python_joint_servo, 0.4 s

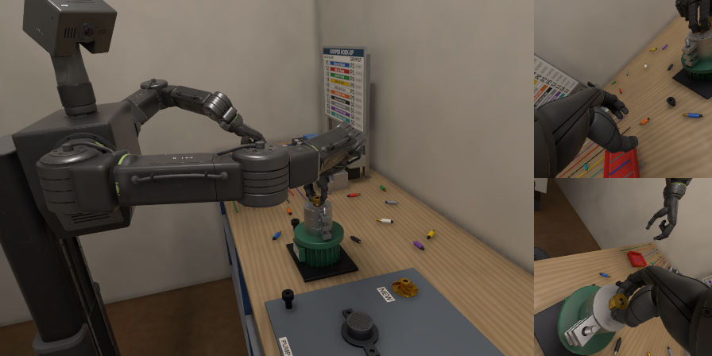R joints 86 16 -92 59 124 -73 -75, 563 -4 191, 0 1 -100, -35 94 1, 21, tips 12 23 104, 20 57 105, 5 56 105, -9 35 47, -18 35 43. L joints 121 76 -123 134 60 -64 65, 451 271 240, 0 0 -100, -100 0 0, 38, tips 12 -14 104, 20 -65 106, 6 -65 106, -9 -34 55, -18 -33 50. Torso joints 832. Base. Camera 285 -818 604, 17 91 -37, 97 -22 -9
right.servo_j([1.506, 0.287, -1.603, 1.034, 2.165, -1.268, -1.302])
right.gripper.move(0.021)
right.move_thumb(0.012, 0.023, 0.104)
right.move_index(0.020, 0.057, 0.105)
right.move_middle(0.005, 0.056, 0.105)
right.move_ring(-0.009, 0.035, 0.047)
right.move_little(-0.018, 0.035, 0.043)
left.servo_j([2.117, 1.333, -2.140, 2.331, 1.055, -1.126, 1.129])
left.gripper.move(0.038)
left.move_thumb(0.012, -0.014, 0.104)
left.move_index(0.020, -0.065, 0.106)
left.move_middle(0.006, -0.065, 0.106)
left.move_ring(-0.009, -0.034, 0.055)
left.move_little(-0.018, -0.033, 0.050)
torso.move(0.832)
base.move(0.000, 0.000, 0.000)

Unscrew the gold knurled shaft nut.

right.servo_j([1.512, 0.297, -1.613, 1.059, 2.157, -1.238, -1.245])
right.gripper.move(0.008)
right.move_thumb(0.012, 0.024, 0.104)
right.move_little(-0.018, 0.035, 0.042)
left.servo_j([2.116, 1.334, -2.141, 2.330, 1.054, -1.125, 1.129])
left.move_little(-0.018, -0.033, 0.049)
